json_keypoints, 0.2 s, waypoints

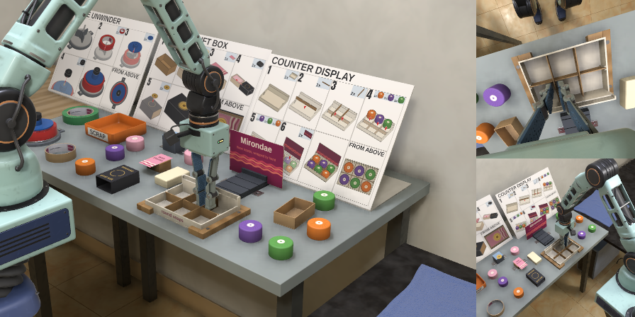R 480 -28 37, 0 0 -100, -5 100 0, 14. Base. Camera -462 -1049 739, 66 64 -40, 70 -71 0
{"arm": {"points": [479.5, -27.8, 157.2, 480.8, -45.3, 37.3, 478.9, -11.4, 37.1]}, "base": [0.0, 0.0, 0.000]}

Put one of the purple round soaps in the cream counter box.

{"arm": {"points": [479.9, -21.0, 189.8, 481.3, -38.5, 69.8, 479.4, -4.6, 69.7]}, "base": [-0.2, 0.0, 0.000]}
